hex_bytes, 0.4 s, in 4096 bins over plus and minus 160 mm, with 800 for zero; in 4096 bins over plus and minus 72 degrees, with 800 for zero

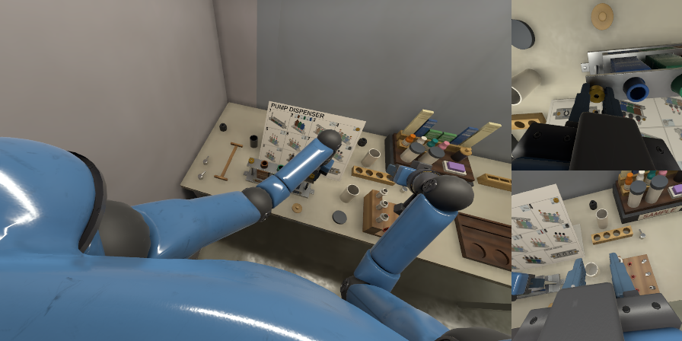R 452 529 323, 25 70 67, 94 0 -34, 40. L 239 715 417, 0 100 0, -83 0 55, 23. Base. Head 18 58. Camera 1653, 0 85 53, 100 0 0

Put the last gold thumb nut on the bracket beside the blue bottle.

80080080080080080092D8057FF7FA8007FF8249AD800800800800800
